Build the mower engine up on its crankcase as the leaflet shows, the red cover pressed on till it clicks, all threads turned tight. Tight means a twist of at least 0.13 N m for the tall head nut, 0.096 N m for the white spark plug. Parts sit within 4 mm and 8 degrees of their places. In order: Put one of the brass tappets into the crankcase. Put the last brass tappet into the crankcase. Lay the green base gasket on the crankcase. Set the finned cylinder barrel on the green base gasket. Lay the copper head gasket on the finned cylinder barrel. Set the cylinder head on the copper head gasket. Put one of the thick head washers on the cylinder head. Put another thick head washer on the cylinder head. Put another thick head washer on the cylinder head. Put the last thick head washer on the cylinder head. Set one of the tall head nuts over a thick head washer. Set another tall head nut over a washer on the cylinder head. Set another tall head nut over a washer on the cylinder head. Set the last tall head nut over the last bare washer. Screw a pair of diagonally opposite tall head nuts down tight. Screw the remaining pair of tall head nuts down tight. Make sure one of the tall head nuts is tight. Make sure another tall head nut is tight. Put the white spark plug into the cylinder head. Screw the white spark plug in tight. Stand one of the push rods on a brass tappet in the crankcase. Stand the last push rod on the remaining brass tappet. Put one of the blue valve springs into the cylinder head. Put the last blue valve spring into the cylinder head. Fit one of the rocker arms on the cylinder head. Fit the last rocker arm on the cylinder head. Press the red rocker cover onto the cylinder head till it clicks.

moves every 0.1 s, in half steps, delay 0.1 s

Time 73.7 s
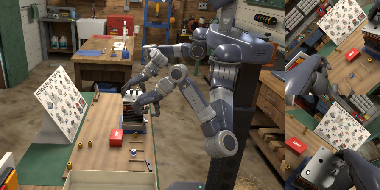C524 R499639546498600499400498499096t515493624i521612620m504611622r488611619l472605602e521595626 L511625474500600500599500486024t517481606i516426608m506457574r490460566l478461559e579627434

R504516502e503508503
R504508502e502506505
Re501502503
R504502502t499531503i500484505m501489502r500492503
R504500502t500512502i500494502m500496501r500497501
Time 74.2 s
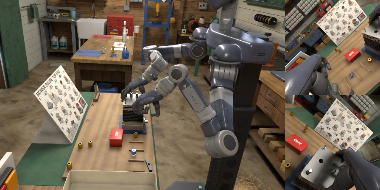C524 R499641547498600499400498499096t515492624i521612620m504611622r488611619l472605602e522596626 L511625475500600500599500486024t517481606i516426608m506457574r490460566l478461559e580627434

Rt500499500i500501500m500501500r500501500
Rt500499500i500502499m500502499r500502499l500502498
R504498502t500498500i500503498m500503498r500503498l500504497
Rt500498500i500503497m500504497r500504497
R502496501t500490495i500512490m500511492r500507494l500508494
R502482501t501482489i500511492m500508494r500507495l500508494
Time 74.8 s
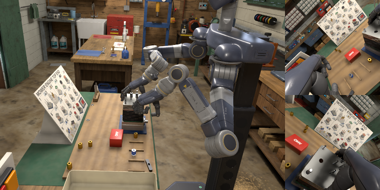C524 R499641547498600499400498500096t515482621i521623612m504621616r488619614l473609599e522596626 L511625474500600500599500486024t517481606i516426608m506457574r490460566l478461559e580627434

R502462501t501487492i500505497m500503498r500503498
R502444501t499496496i500498502m500497502e491472500
R502434501t499501500i500495504r500499501l499504496e490466498
R502442501i500494505e492470494
R502458501l499504497e495480498
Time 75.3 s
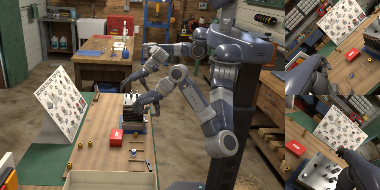C524 R499626546498600499400498500096t515474615i521620615m504619617r488620614l473613596e520589625 L511625474500600500599500486024t517481606i516426608m506457574r490460566l478461559e579627434

R502478501e497488497
R501492503
hold
hold
hold
Rt508509505i501504498m500502500
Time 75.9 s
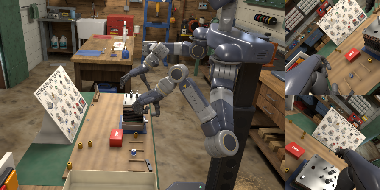C524 R499624547498600499400498500096t515475615i521619617m504619617r488620614l472616594e519588624 L511625474500600500599500486024t517481606i516426608m506457574r490460566l478461559e580627434

Rt541531505i503512492m500507499r499504498l499501499
Rt561561493i504518487m500522494r498511495l496502498
Rt551584472i505519484m501528487r496520488l492505495
Rt511590458m501520489r496519487l490506493
Rt483566465i502506494
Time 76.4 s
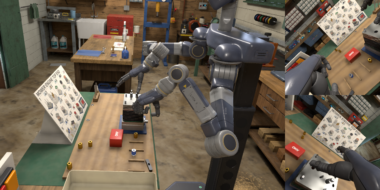C524 R499624547498600499400498500063t585567592i526642599m504649606r484641602l464618591e519588624 L511625474500600500599500486024t517481606i516426608m506457574r490460566l478461559e580627434

Rt480532483r499504495
Rt487510497i500497503m500493506r499500500
Rt491496509i501490510m500456522r501478516l499495504
Rt485488516i502479518m500406504r504424519l505460516
Rt477482516i502476517m501404456r507399480l514426497
